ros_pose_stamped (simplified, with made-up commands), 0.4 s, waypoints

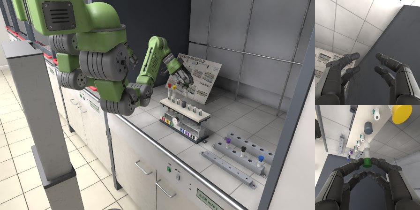R 572 -59 283, 37 -56 -74, 84 55 0, 12, tips 18 -14 147, 18 14 147, -18 5 145, -18 -9 145. L 510 445 269, 37 21 -91, -50 86 0, 36, tips 19 26 147, 18 -26 147, -18 -26 147, -18 26 147. Base. Camera -160 -802 695, 52 72 -46, 81 -59 -1
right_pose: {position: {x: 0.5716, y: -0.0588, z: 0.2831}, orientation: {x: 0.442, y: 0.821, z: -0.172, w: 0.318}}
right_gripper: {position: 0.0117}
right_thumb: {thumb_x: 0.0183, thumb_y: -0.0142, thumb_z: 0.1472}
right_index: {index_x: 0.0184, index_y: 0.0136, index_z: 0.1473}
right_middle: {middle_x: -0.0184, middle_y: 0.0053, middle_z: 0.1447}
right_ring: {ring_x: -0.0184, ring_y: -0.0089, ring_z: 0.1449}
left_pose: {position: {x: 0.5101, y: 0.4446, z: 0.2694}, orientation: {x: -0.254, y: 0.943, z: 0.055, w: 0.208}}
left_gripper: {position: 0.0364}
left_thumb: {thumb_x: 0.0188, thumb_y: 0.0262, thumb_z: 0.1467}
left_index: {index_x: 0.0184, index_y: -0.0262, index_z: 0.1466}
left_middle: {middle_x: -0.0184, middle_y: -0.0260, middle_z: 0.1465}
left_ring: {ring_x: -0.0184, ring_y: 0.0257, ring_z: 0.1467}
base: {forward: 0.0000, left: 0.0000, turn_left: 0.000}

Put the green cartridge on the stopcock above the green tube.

right_pose: {position: {x: 0.5678, y: -0.0044, z: 0.2689}, orientation: {x: 0.442, y: 0.822, z: -0.169, w: 0.317}}
right_gripper: {position: 0.0000}
right_thumb: {thumb_x: 0.0183, thumb_y: -0.0082, thumb_z: 0.1451}
right_index: {index_x: 0.0184, index_y: 0.0041, index_z: 0.1442}
right_middle: {middle_x: -0.0184, middle_y: 0.0042, middle_z: 0.1443}
right_ring: {ring_x: -0.0184, ring_y: -0.0078, ring_z: 0.1449}
left_pose: {position: {x: 0.5102, y: 0.4449, z: 0.2692}, orientation: {x: -0.254, y: 0.943, z: 0.055, w: 0.208}}
left_gripper: {position: 0.0365}
left_middle: {middle_x: -0.0184, middle_y: -0.0256, middle_z: 0.1465}
left_ring: {ring_x: -0.0184, ring_y: 0.0256, ring_z: 0.1468}
